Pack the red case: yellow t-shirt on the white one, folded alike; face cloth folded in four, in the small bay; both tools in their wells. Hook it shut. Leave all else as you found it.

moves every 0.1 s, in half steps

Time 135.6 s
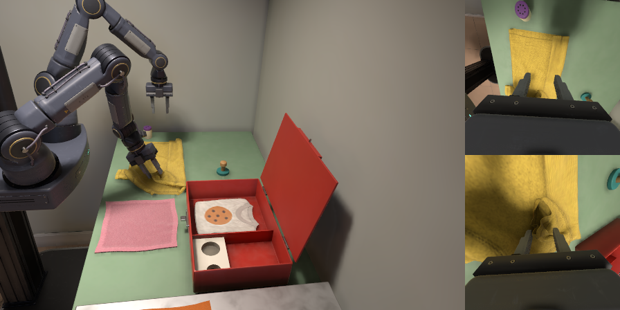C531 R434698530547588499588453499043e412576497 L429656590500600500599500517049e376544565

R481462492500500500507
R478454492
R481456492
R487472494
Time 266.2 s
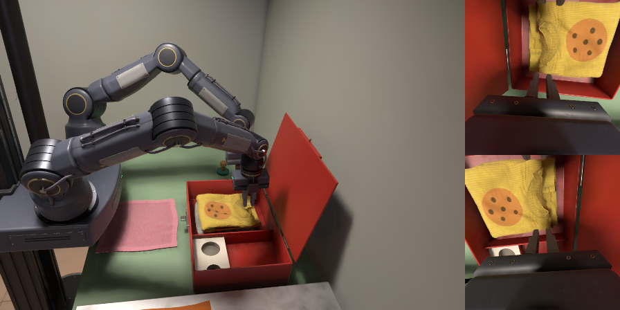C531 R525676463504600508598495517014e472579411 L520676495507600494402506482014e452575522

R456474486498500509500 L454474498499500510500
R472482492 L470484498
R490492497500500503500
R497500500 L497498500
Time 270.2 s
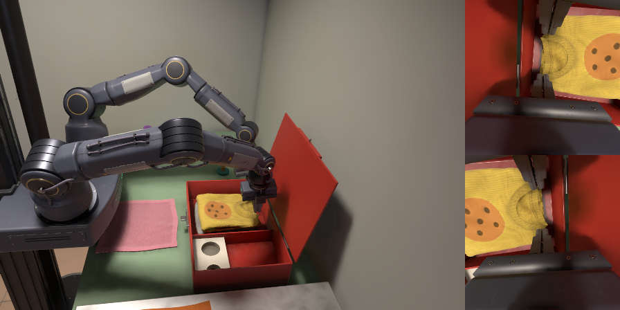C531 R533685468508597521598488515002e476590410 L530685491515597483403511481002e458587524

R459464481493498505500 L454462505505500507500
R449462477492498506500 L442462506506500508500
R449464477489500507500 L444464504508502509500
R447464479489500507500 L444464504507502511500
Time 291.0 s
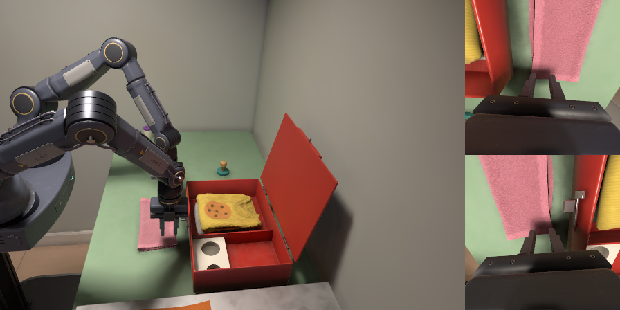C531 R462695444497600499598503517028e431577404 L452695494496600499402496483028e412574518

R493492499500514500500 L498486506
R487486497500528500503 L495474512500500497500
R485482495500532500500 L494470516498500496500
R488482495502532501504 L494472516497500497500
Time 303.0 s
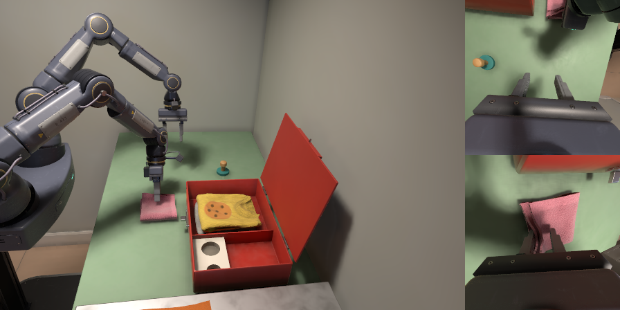C531 R444699490507592461516461409030e406587471 L450666545505596473401500483051e383565558

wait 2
R497490503502500501500
R497484510504500501500
R497482513506500500500
R495484512504500501500
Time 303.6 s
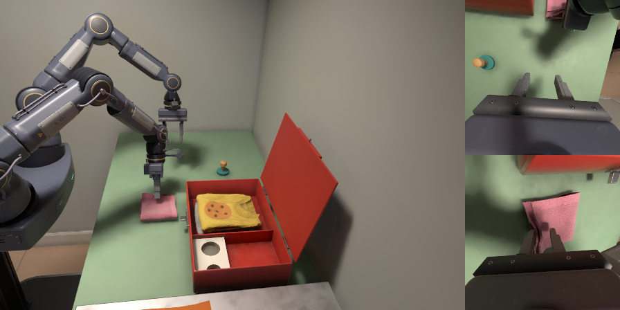C531 R443697492507593463516463409030e406585470 L450666545505596473401500483051e383565558

R497482513504500501500
R497480513507500501503
R494474508512490502500
R493466499515482505506
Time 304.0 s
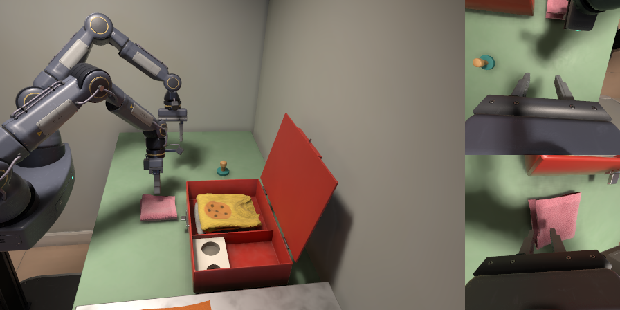C531 R443692495506595469519468407033e405581468 L450666545505596473401500483051e383565558

R494460495517478504500
R494462492517476504500
R491474489513472506500
R490482484509470505504
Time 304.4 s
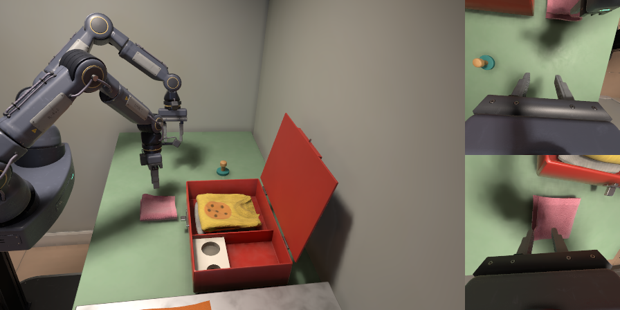C531 R442685494508598480535479409036e406571459 L450666545505596473401500483051e383565558

R491488479506468505500
R491488479505468504500
R491488479505468504500
R490486478506468505504
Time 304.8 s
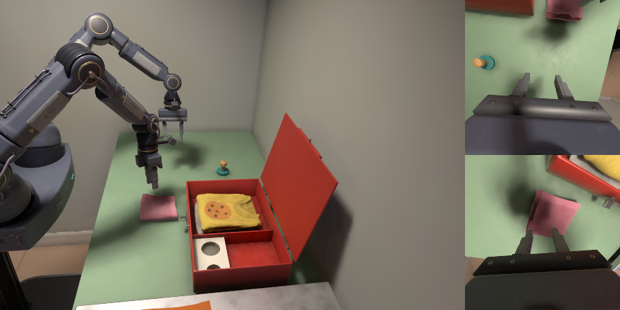C531 R440683490508599487558485420040e408566452 L450666545505596473401500483051e383565558

R491486477506468505500
R490486478506468505500
R490488481506468505500
R490490481505470504500
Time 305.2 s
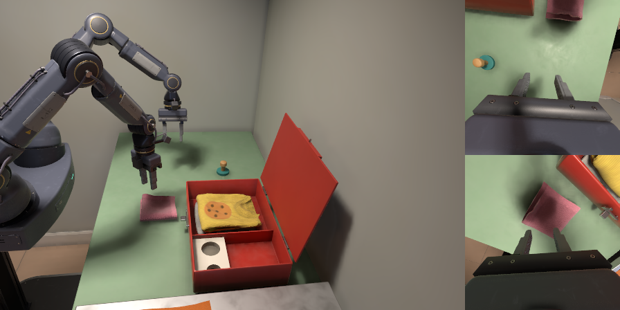C531 R438680486506600494577491437044e410562444 L450666545505596473401500483051e383565558

R493492486503482503500
R497496495502494501503
hold
hold
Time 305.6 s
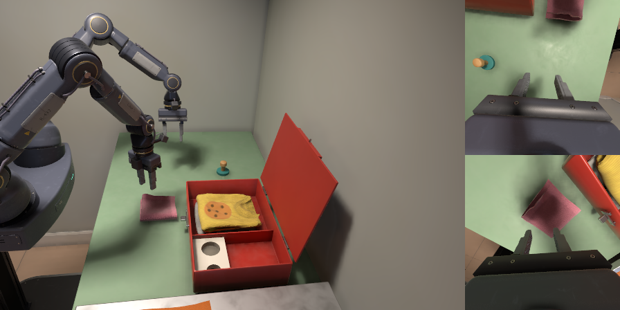C531 R437679484506600496582493443044e411561441 L450666545505596473401500483051e383565558

hold
hold
hold
hold
R497508495501486498500
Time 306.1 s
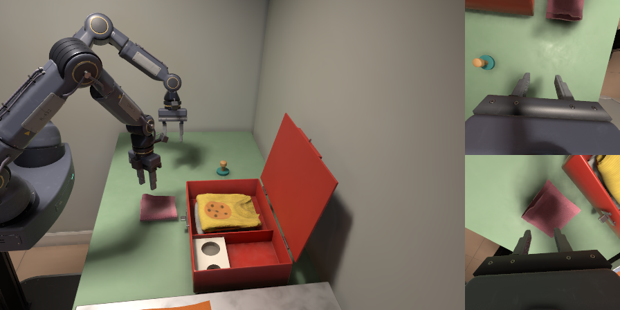C531 R437679484506600496582493444047e411561441 L450666545505596473401500483051e383565558

R494518492500472497500
R494522492500466497500
R494522492500464497500
R494520492500464497500
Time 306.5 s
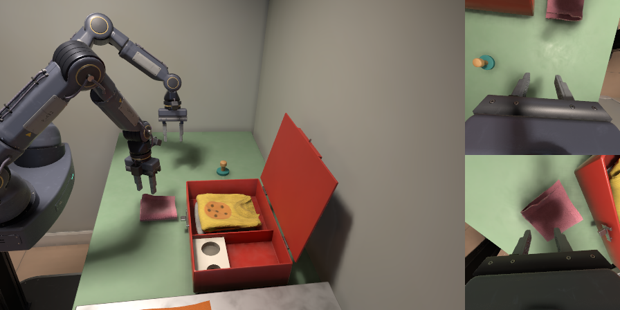C531 R436684483508600497593491464047e413562441 L450666545505596473401500483051e383565558

R494520492500466497500
R494522492500466497500
R494520492498466499500
R495520490498464499500
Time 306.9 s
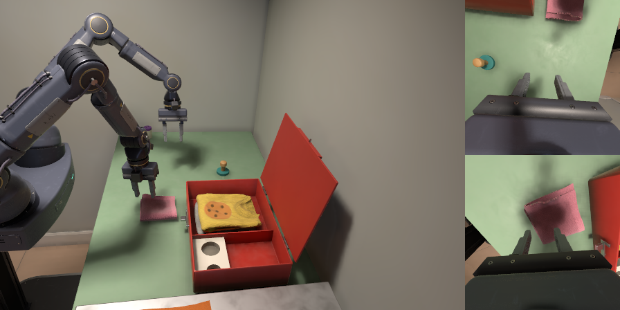C531 R435689482510599499599490492047e414565442 L450666545505596473401500483051e383565558

R495522490500466497500
R494522492500466497500
R494520492500468497500
R497510495501482498500
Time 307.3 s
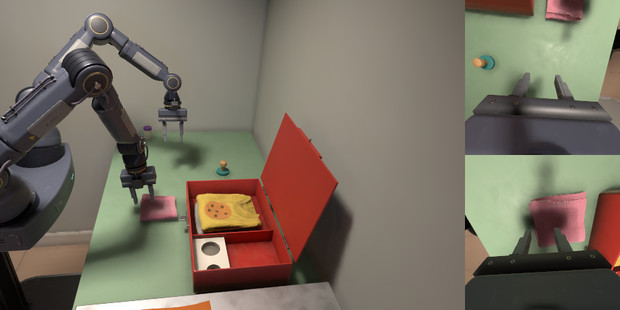C531 R434694480512599502598488516047e416567442 L450666545505596473401500483051e383565558

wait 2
R498498499500500500500
hold
R498502499
R498514499
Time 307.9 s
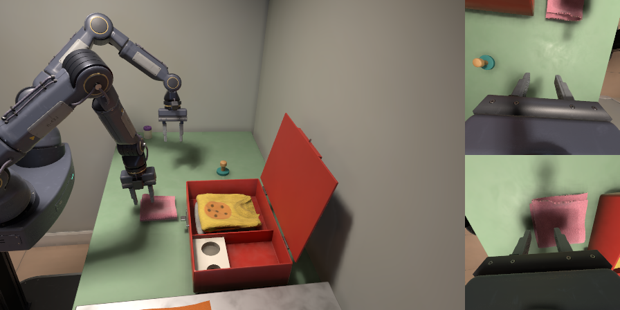C531 R434694480512599502598488517047e416567442 L450666545505596473401500483051e383565558

R500524497
R500530497
R498530499
R497522497
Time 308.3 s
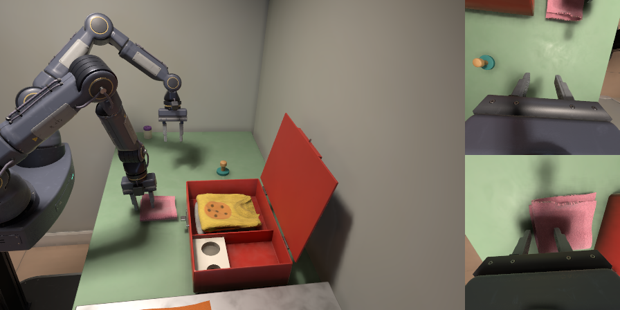C531 R434700480512599502598488517047e418571446 L450666545505596473401500483051e383565558

R498512499
R498510499
R498510499
R498510499
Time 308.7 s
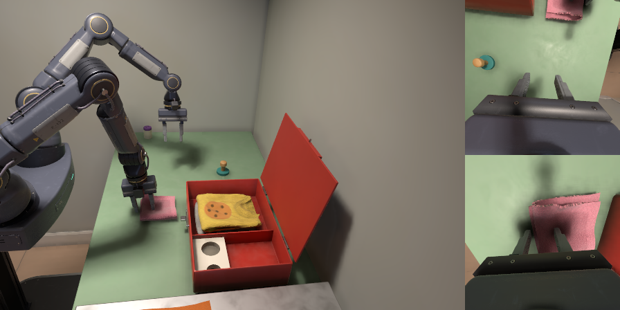C531 R434703480512599502598488517047e418573448 L450666545505596473401500483051e383565558

R497510497
hold
hold
R501506498499500502494
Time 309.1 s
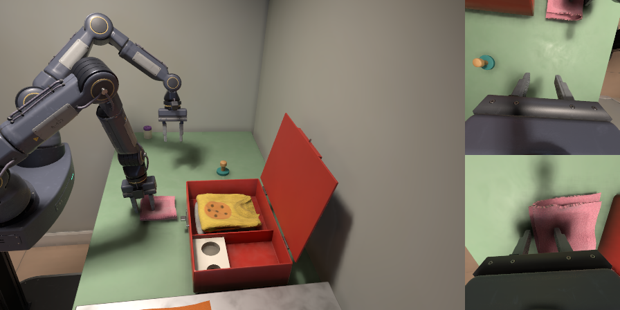C531 R434703480513599502598487517047e417573449 L450666545505596473401500483051e383565558

R504506498500500503488
R506506500
R506506500500500500482
R504506498
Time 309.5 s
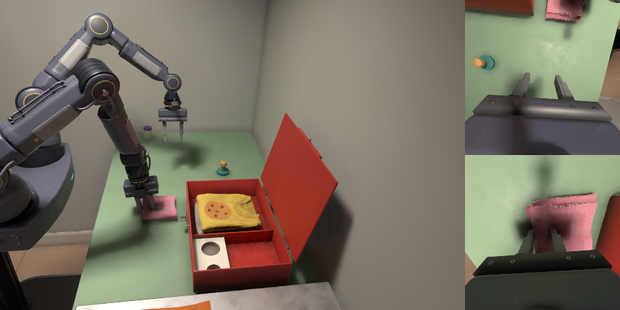C531 R436703481514599502598486517030e418574448 L450666545505596473401500483051e383565558

R500506497500500503490
R503506497
R503508497500500503493
R505508497499500502500
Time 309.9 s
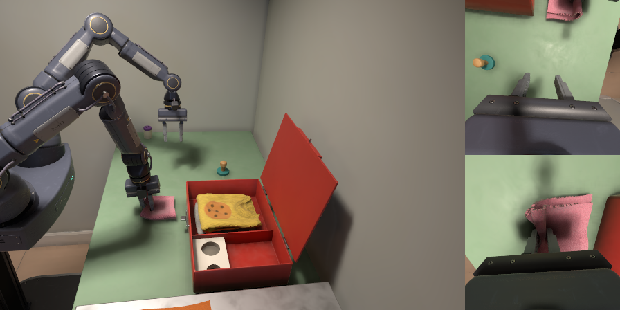C531 R437703481513599502598487517018e419574447 L450666545505596473401500483051e383565558

R503508497499500502491
R505506497499500502491
R501508496500500503494
R501508496500500503495
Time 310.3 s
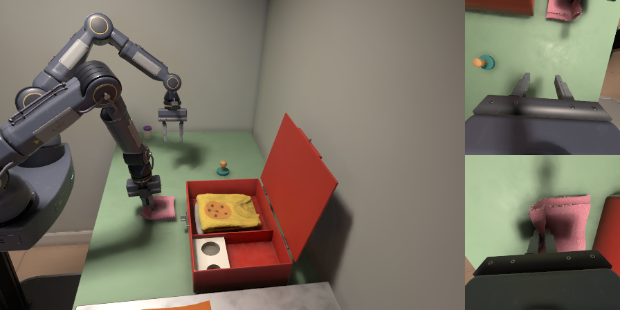C531 R438703481512599502598488517009e420575446 L450666545505596473401500483051e383565558

R500508497500500500495
R500508497500500500495
R498508496500500500495
hold
hold
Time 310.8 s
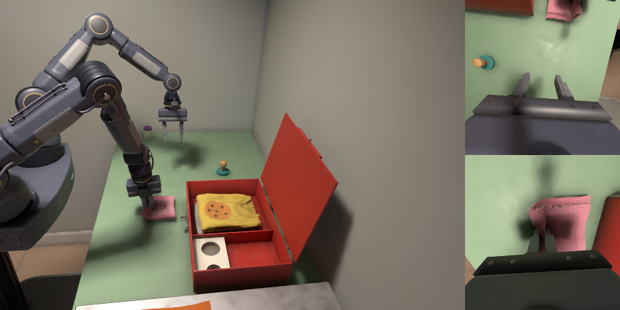C531 R438703481512599502598487518009e420575446 L450666545505596473401500483051e383565558

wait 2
R500500497500502497500
R501490496501502496500
R501484496501500493500
R501480496502500491500
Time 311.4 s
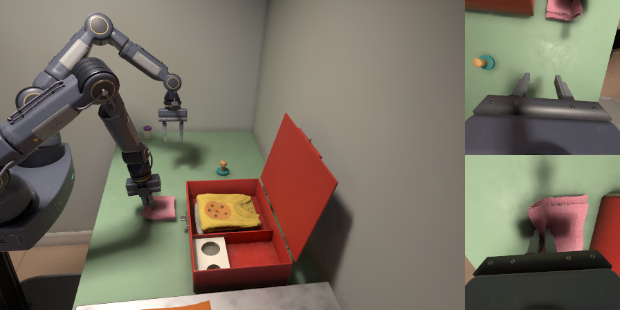C531 R439702481514599502597485517009e418573447 L450666545505596473401500483051e383565558

R500478497502500491500
R501476498502500491500
R504468495502500488500
R508458494503500484500
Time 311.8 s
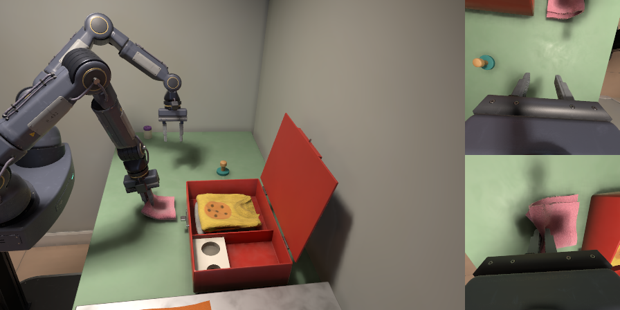C531 R439696480522598504596478517009e412567449 L450666545505596473401500483051e383565558

R506454492503500484500
R506454492503500484500e454466508
R508454494501500483500
R509454492501500483500
